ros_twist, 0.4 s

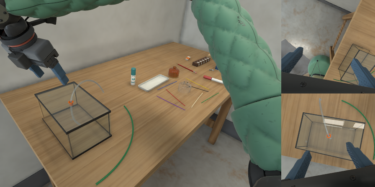R 679 -150 243, 10 -40 -91, -97 -24 0, 80. L 864 51 359, 0 0 -100, 0 -100 0, 110. Camera 226 69 486, 46 -70 -54, -81 -58 6

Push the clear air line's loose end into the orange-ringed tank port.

finished: true
